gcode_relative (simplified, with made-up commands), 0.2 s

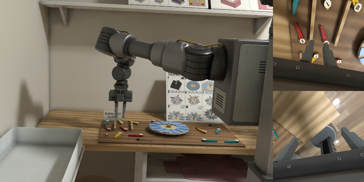R 403 -283 258, 0 0 -100, -50 -87 0, 110. L 519 503 83, -1 0 -100, -9 -100 0, 23. Camera -963 526 488, 98 -6 -19, -6 -100 5

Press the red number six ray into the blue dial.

T2 G91 G1 X1.7 Y36.0 Z-11.5 A-0.3 B0.1 C16.2 S23.3
